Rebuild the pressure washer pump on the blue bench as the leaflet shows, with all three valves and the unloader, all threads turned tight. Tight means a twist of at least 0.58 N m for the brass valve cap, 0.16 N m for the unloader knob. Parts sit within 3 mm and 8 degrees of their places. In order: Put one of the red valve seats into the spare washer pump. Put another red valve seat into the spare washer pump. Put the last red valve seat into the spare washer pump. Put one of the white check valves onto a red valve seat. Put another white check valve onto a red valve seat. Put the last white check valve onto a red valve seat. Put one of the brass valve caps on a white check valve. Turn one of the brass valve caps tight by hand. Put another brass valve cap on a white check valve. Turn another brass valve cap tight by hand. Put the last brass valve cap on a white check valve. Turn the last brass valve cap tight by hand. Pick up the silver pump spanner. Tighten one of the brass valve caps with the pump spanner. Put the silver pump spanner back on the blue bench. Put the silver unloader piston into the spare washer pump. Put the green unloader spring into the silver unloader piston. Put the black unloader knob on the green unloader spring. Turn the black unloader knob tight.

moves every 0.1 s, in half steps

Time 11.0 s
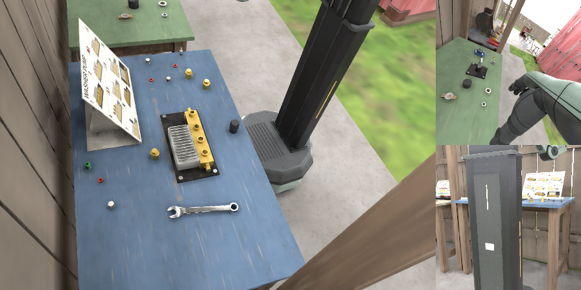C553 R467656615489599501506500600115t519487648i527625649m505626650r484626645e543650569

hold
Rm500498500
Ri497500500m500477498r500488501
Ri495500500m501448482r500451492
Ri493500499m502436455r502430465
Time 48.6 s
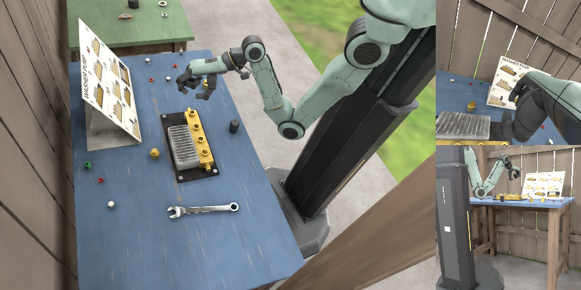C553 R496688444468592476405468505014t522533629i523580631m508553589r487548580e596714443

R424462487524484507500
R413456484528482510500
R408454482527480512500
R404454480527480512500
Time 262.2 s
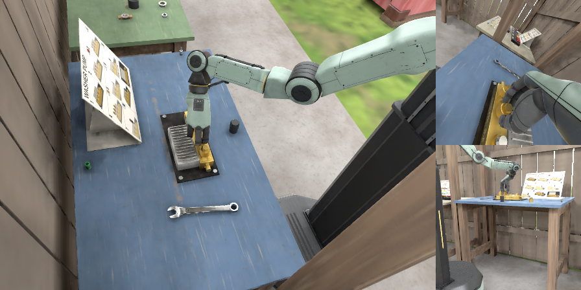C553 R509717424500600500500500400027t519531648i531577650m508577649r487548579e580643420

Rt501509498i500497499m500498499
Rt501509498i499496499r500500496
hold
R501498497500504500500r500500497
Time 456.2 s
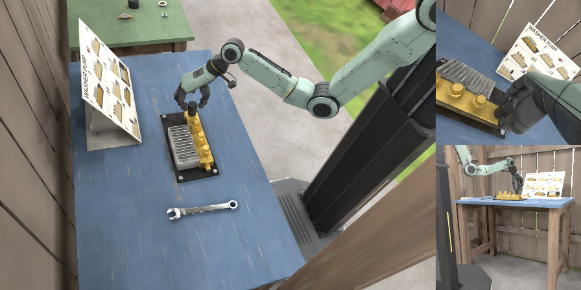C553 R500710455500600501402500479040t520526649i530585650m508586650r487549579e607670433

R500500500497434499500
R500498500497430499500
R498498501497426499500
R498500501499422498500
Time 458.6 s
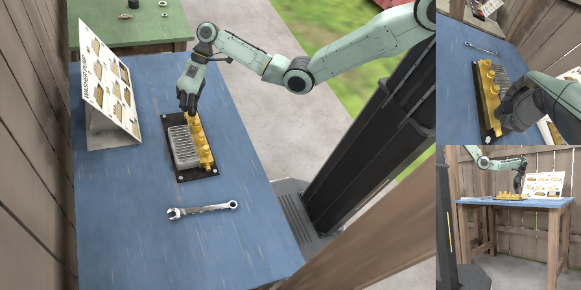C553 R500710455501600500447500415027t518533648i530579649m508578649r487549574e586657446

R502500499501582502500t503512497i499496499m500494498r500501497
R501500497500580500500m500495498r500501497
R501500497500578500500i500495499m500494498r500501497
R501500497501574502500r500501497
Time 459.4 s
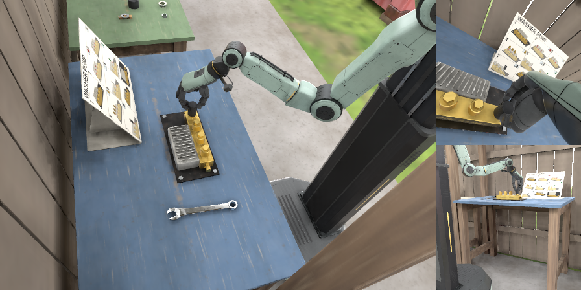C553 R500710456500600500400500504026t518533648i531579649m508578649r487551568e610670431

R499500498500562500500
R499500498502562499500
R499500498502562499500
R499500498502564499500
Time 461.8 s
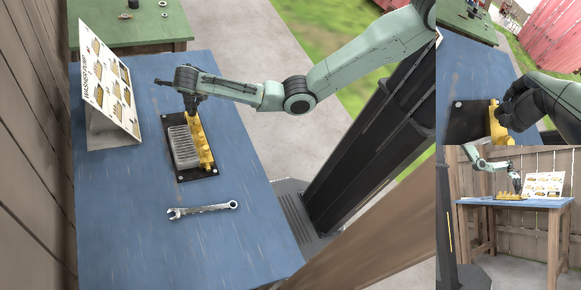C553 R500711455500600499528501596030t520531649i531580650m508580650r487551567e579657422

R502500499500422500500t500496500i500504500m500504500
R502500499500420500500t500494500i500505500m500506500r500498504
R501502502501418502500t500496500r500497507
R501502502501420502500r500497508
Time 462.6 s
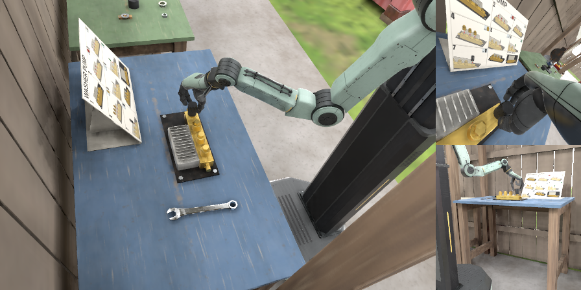C553 R500711455501600500428500569041t520526649i531585650m508586650r487548579e608670425

R500500500498438501500
R500502500498438501500
R500502500498438501500
R500500500498440501500
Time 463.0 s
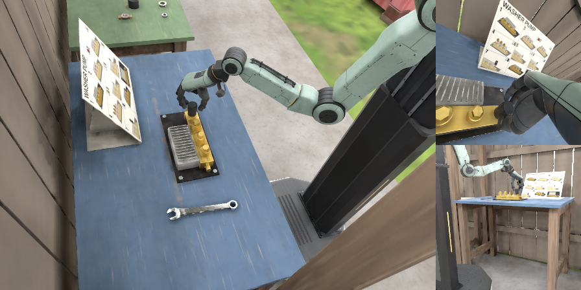C553 R500711455501600501404501528041t520526649i531585650m508586650r487548580e611671428

R500500500498440501500
R500500500498438501500
R500500500497436499500
R500500500497434499500
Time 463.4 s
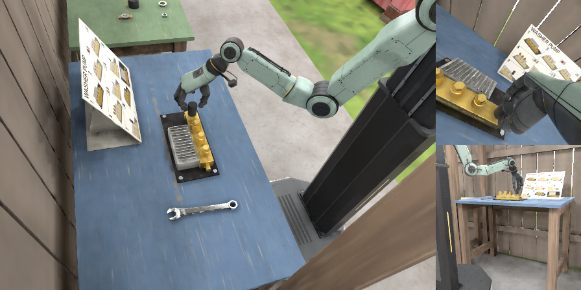C553 R500711455500600501403500474041t520526649i531585650m508586650r487548580e607669433

R500500500497432499500
R500500500497428499500
R500500500499424498500
R500500500499422498500
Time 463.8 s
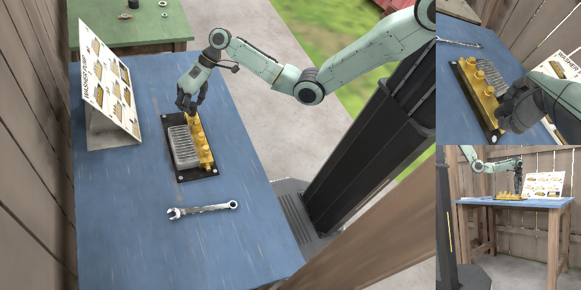C553 R500711455500600501427500432041t520526649i531585650m508586650r487548580e596664441

R500498500499418498500
R500498500498418496500
R500498500498420496500
R500498500499422498500
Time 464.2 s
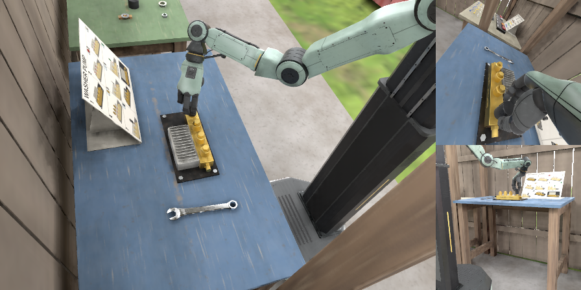C553 R500711456499600500487500401041t520526649i531585650m508586650r487548580e579652449

R499498498499426498500
R501498497501432497500
R501496497501440497500t500503500i500499500m500498500
Rt500506500i500496500m500495500
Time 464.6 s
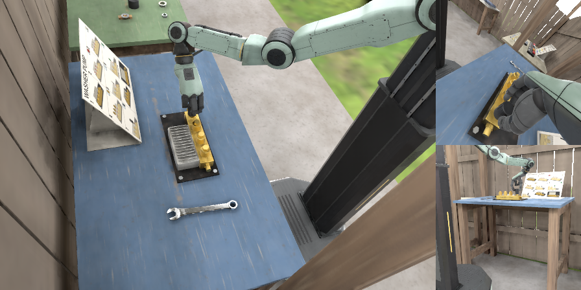C553 R500711455500600500531500405040t520527649i531585650m508585650r487548580e564637451

Rt500506500
R503500501500506500500t500506500i500496500m500495500
R503500501500510500500t500500499i500496500m500495500
R502500499500510500500i500496500
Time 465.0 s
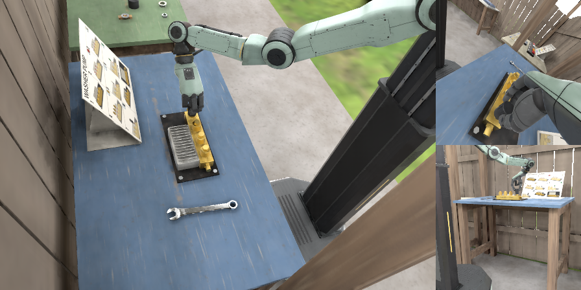C553 R500711455500600500530500404029t519531649i531579650m508579650r487548580e564637451

R499500498500514500500i500496500m501500500
R500500500500536500500t501511498i499498499m500497498r500500498
R500500500500558500500t501518497i499496499m500495498r500500496
R501500502500568500500t502521495i499494498m499492497
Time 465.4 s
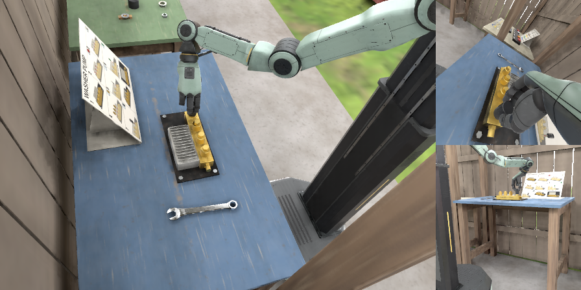C553 R500711455500600500504500400027t519532648i530578650m508578649r487548578e571645450

R502500499500574500500t502521495i499492498m499491497r500500496
R501500497500580500500t503522494i499490497m499489496r500500497
R501500497501582502500r500500497
R501500497501584502500t504523493m500489496r500501497
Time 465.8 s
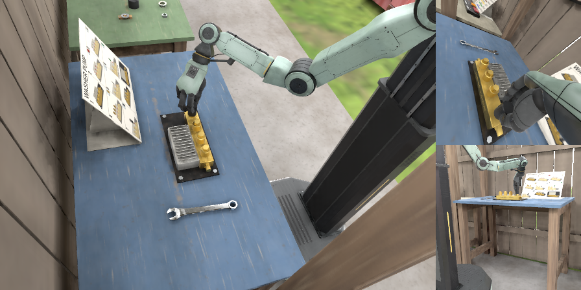C553 R500711455501600501448501415025t518534648i531578649m507578649r487548573e588658445

R501500497499582503500r500501497
R501500497499578503500
R501500497500576500500i498490497r500501497
R499500498500572500500
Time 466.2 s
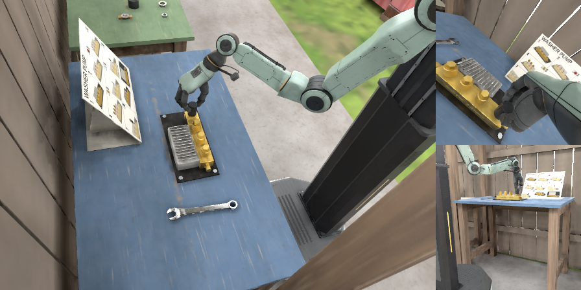C553 R500711455501600499406501466025t518534648i531578649m508578649r487550569e602667437

R499500498503566501500
R499500498503564501500r500502499
R499500498501562502500
R499500498501562502500
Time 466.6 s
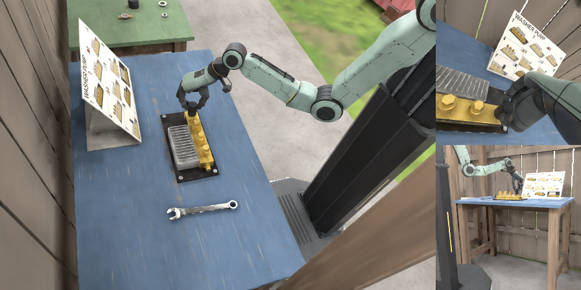C553 R500711455500600499400500508025t518534648i531578650m508578649r487552568e610671430

R499500498502562499500
R499500498502560499500
R499500498502560499500
R499500498502562499500
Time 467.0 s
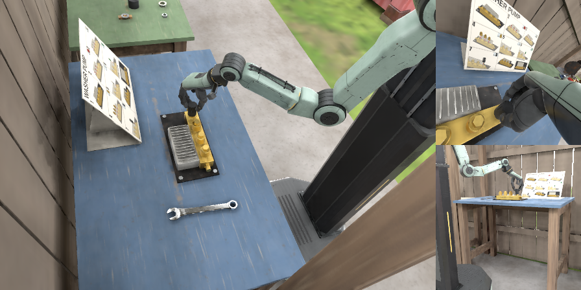C553 R500711455500600499418501557025t519534648i531578650m508578649r487552568e611671426

R499500498502562499500
R500500500502564499500
R500500500502570499500
R498500501501572497500
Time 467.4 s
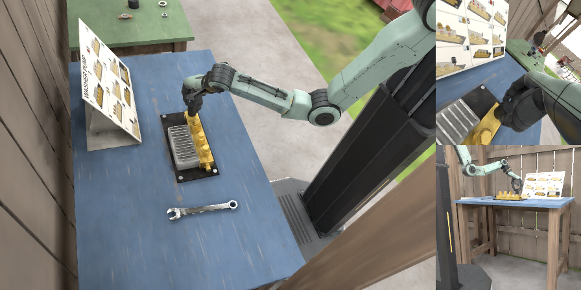C553 R500711455499600499456500590025t519534648i531578650m508578649r487552568e604669424

R498500501501574497500
R500500500501580497500
R500500500501582497500
R498500501501580497500
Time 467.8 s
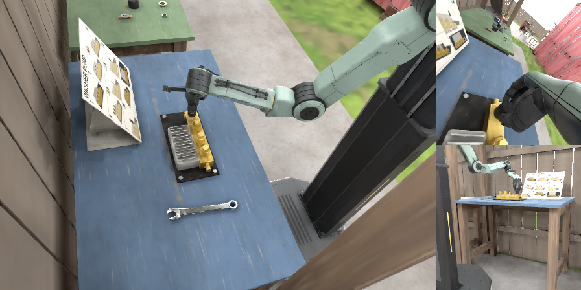C553 R500711455499600500515500599025t519534648i531578650m508577649r487552568e588662422

R500500500499580498500
R500500500499564498500
R501500502501532497500
Rt502522494
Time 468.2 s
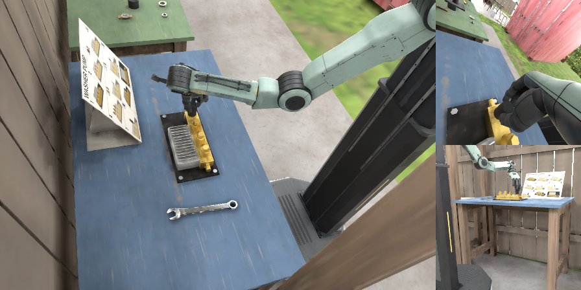C553 R500711455500600500550500587025t519534648i531578650m508577649r487552568e575654423

hold
hold
R501500502500496500500t501513497i499494498m500494498
R501500502500494500500t500501500i500499500m500499500
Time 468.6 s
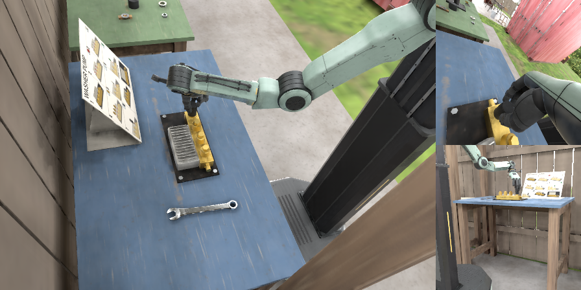C553 R500711455500600500548500588025t519533649i531578649m508577649r487552568e575654423

R500500500500492500500t500500499i500501500m500501500
R500500500500486500500t500500499i500501500
R500500500500462500500i500501500m500501500
R500500500500434500500t499500500i500501500m500501500
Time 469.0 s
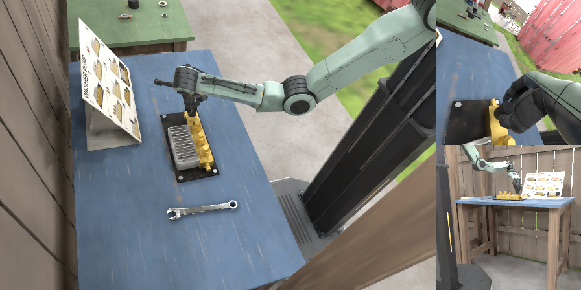C553 R500711455500600500528500596029t520531648i531580650m508579650r487552568e579657422

R502500499500422500500t499496500i500505500m500505500
R502500499500418500500t500494500i500506500m500508500r500498505
R500500500500418500500t500495500i500504500m500506500r500499506
R501500502499420503500t501498500i500502500m501502500r500499506
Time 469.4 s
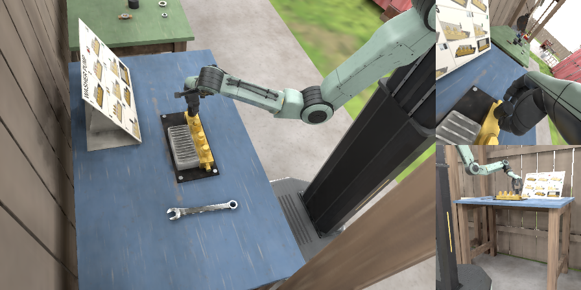C553 R500711455501600500467501595041t519526648i531585650m508586650r487550573e596666423

R500500500499424503500r500499506
R500500500499428503500r500498505
R500500500499434503500r500498504
R500500500499436503500r500499502
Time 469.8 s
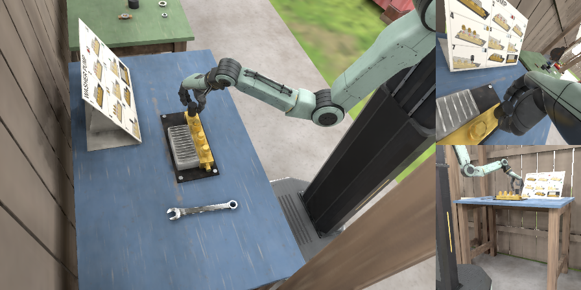C553 R500711455501600500424501565041t520526648i531586650m509586650r487548579e608670425

R500500500499436503500
R500500500498438501500
R500500500498440501500
R498498501498438501500
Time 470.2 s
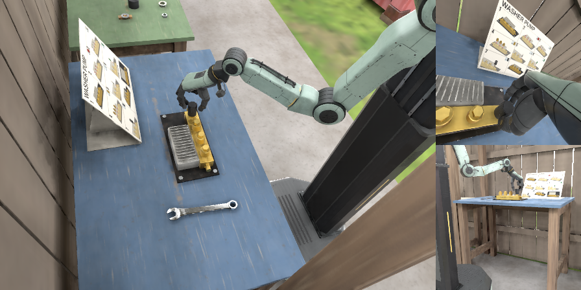C553 R500711455501600500403501523041t520526648i531586650m509586650r487548579e611671428

R498500501498438501500
R498500501498438501500
R500500500498436501500
R499498498500434500500
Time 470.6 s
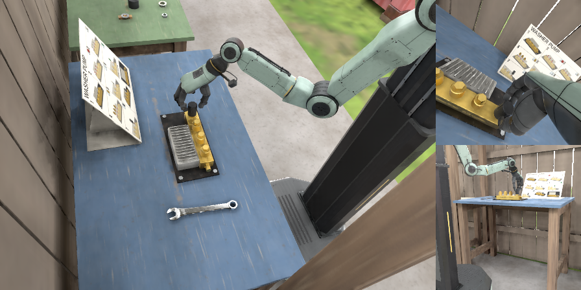C553 R500711455500600501403500475041t520526648i531586650m509586650r487548579e607669433

R500500500499430498500
R498500501497428499500
R498498501497426499500
R500498500499422498500
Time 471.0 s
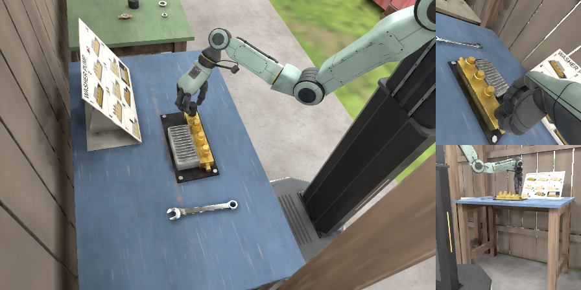C553 R500711455500600501426500433041t520526648i531586650m509586650r487548579e596664441

R500498500499418498500
R500498500499418498500
R500498500499418498500
R499498498499422498500
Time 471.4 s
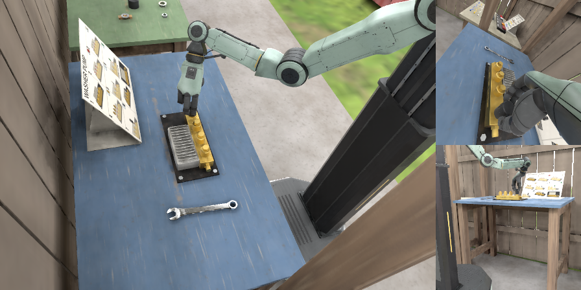C553 R500711455499600501487501401041t520526648i531586650m509586650r487548579e579652449

R499496498499428498500
R502496499501432497500
R502498499501440497500t500501500i500499500m500498500
R499498498499466498500t500504500i500496500m500495500
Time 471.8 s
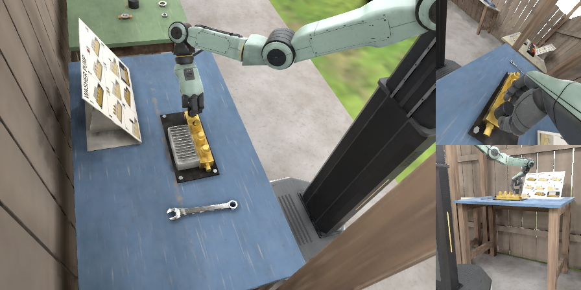C553 R500711455500600500534500406039t520526648i531585650m509585650r487548579e564637451

R499498498499494498500t500508500i500492500
R500498500502506499500t500509500i500496500m500495500
R503500501502510499500t500499500i500496500m500495500
R502500499500510500500t500502500i499499500m500499500
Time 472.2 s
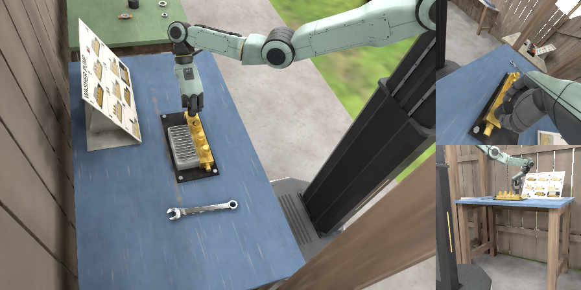C553 R500711455500600500530500405029t519530649i531579650m509579650r487548579e563637451

R502500499500512500500t502511497i499495499m499496498r500501498
R500500500500532500500t502518496i499493498m499495497r500500496
R500500500500556500500t502512497i500495499m500496498
R502500499500568500500t502514496i499494498m500495498r500500497
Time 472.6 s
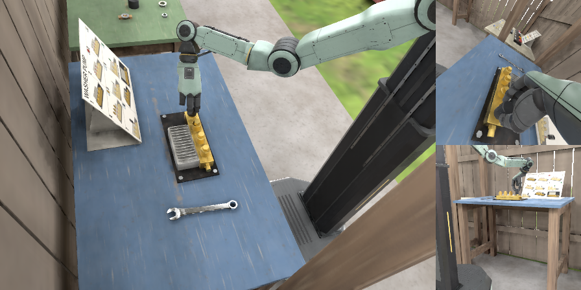C553 R500711456501600501500501400026t519533648i531578650m508579649r487548576e570644451

R502500499500574500500t502516496i499492498m500494498r500500497
R501500497501580502500t502519495m500492498r500500497
R501500497499582503500t503521494i498490497m500491497r500501497
R502500499499582503500t503523494i498489497m499490497r500501497
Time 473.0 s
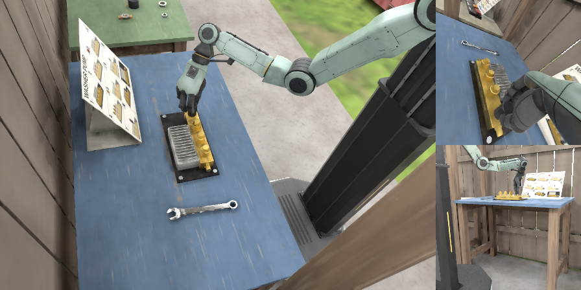C553 R500711455501600500443500418025t518533648i531577649m508578649r487549572e587658446

R500500500500582500500i498489497r500501497
R499500498500578500500r500501497
R499500498501574502500
R499500498501572502500
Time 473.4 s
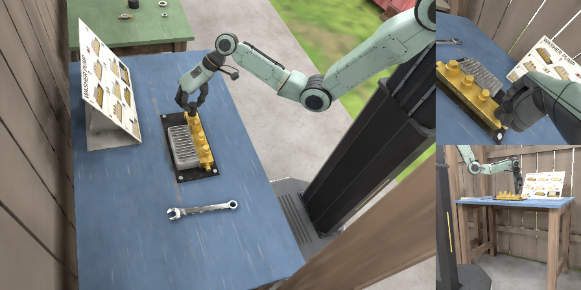C553 R500711455501600499410501456025t518534648i531577650m507578649r487550569e601667437

R499500498501568502500t504523493r499502499
R499500498503564501500
R500500500503562501500
R500500500501562502500
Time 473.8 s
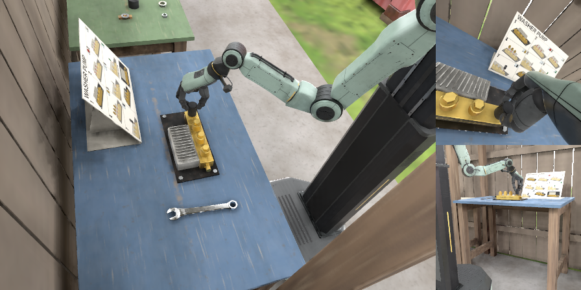C553 R500711455500600499401500511025t518534648i531577650m507578649r486552568e610671430

R500500500500562500500
R500500500502562499500
R500500500502562499500
R500500500502562499500
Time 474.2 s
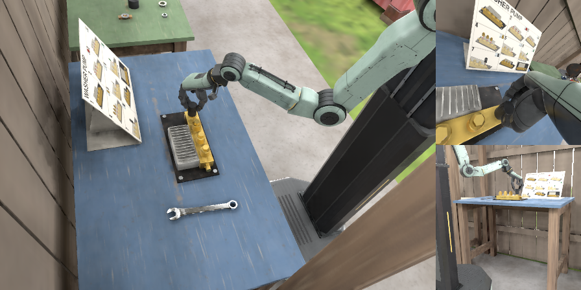C553 R500711455500600499416500554024t515534648i531577650m507579650r486552568e611671426

R501500502502564499500t508522494i498488497m500489496
R501500502500564500500
R501500502500568500500t511521494i497489497
R502500504501574497500
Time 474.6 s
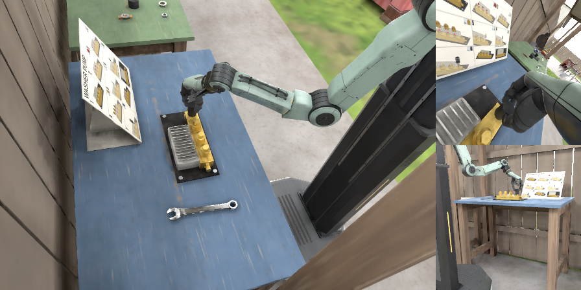C553 R500711455499600500452500588024t513535648i532576650m508578650r486552568e605669424

R503500501501576497500t513519495i497492497m500489496
R500500500499580498500t514518496m500492497
R496500497499584498500t515517496m500495498
R494498497500574500500i498489497m500497499
